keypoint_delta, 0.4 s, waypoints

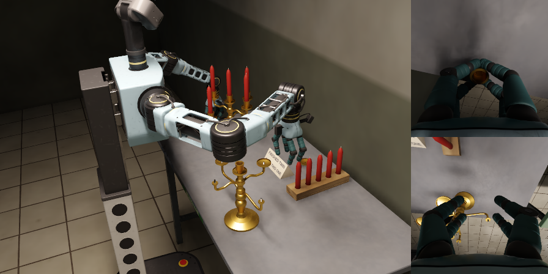R 223 768 1194, 0 100 0, 44 0 -90, 50, tips 19 -33 131, 19 33 131, -19 33 131, -19 -33 131. L -21 1037 2010, 0 100 0, -81 0 -59, 0, tips 19 7 130, 19 -5 130, -19 -9 130, -19 10 130. Base. Camera 1828, -3 50 87, 100 7 0

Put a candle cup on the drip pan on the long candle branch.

R500500500498500504502500496t500500500i500501500m500500500r500500500 L500436499500500500500500501t500493497i500513494m500510496r500489496 B500500500
